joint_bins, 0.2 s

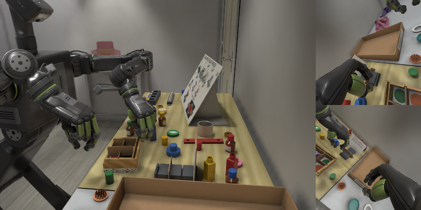R joints 90 81 -68 134 -98 78 -139, 380 -268 1024, 0 0 -100, 97 25 0, 12, tips 15 33 125, 23 60 125, 6 60 126, -10 40 66, -21 39 60. L joints 91 23 -91 113 53 -67 62, 456 -48 945, 10 -4 -99, -80 58 -11, 14, tips 15 -32 124, 24 -62 125, 6 -61 125, -10 -40 66, -21 -39 60. Torso joints 369. Base. Camera 711 -730 1306, -26 91 -33, 96 27 -3

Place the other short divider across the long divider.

128 128 128 128 128 128 128 32 128 128 128 128 128 128 128 128 128 128 128 128 128 128 128 127 117 129 116 121 111 149 38 128 128 128 128 128 128 128 128 128 128 128 128 128 128 128 128 128 128 128
